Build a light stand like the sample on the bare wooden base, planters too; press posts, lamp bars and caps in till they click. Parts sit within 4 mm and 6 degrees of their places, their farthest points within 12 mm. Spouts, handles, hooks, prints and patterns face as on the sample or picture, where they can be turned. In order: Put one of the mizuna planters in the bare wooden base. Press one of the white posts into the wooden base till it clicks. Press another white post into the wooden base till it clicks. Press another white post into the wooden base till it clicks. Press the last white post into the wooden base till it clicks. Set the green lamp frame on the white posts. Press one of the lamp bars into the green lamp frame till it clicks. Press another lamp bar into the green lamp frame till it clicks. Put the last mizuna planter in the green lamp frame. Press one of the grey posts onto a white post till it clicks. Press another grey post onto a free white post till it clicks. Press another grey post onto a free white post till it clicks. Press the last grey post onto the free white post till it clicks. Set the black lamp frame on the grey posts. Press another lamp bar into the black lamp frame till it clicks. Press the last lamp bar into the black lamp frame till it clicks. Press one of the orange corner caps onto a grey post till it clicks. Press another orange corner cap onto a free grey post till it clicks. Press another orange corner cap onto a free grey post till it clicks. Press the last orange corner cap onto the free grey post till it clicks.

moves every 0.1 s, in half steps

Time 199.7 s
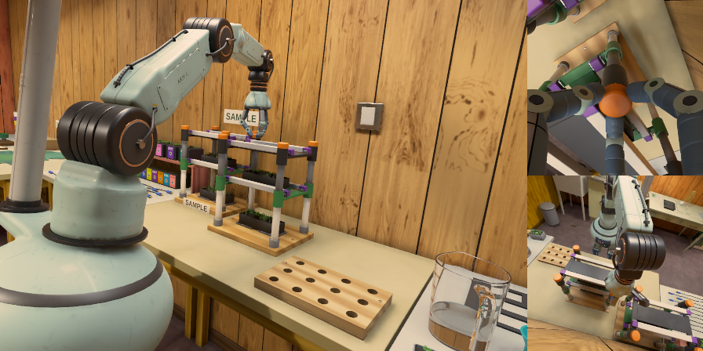C511 R499522539503600499599497485023t500481644i517510644m482510644e467461459

Rt500524487i468482478m532482478
hold
R502540501
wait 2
R502520504t500518491i475486485m525486485
R500502503t500506497i491495496m509495496
R502500501t500499500i501500500m500501500
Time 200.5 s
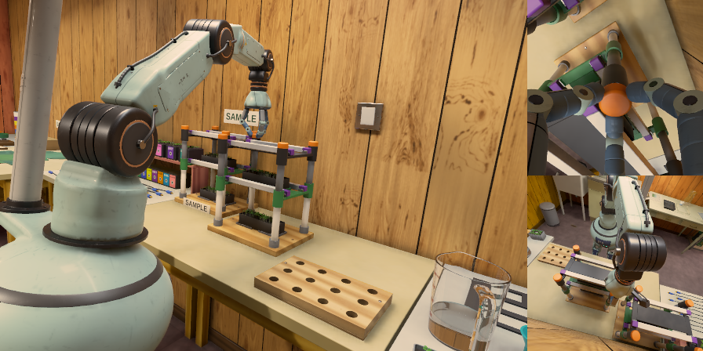C511 R499521539502600498599497485024t500480644i517510644m482510644e467462459

R502498501t500497500i502501500m499501500
R500482500t500496500i504502500m497502500
R500462500t500484501i514509501m487508501
R498442493t500484502i514508502m485509502
R493434482m490507501
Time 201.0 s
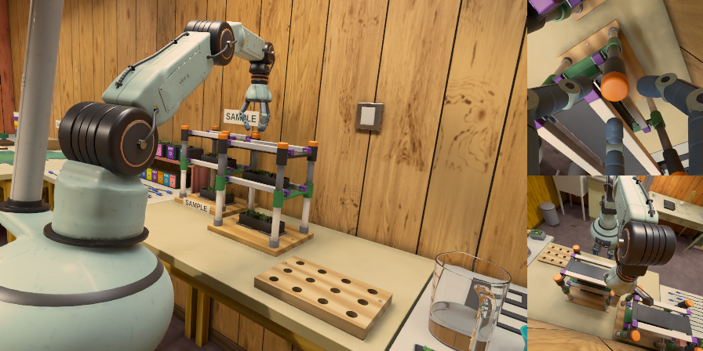C511 R499514539502600498599497485052t500465646i529517646m470516646e467462459

R484442464
R479456450m499501500
R483472453
R488482466
R495492484
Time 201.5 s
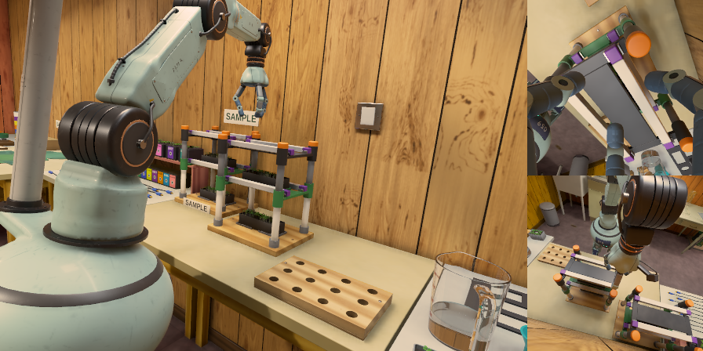C511 R495503528502600498599497485061t500461646i533519646m466520646e463449449

hold
R500502500
hold
hold
hold
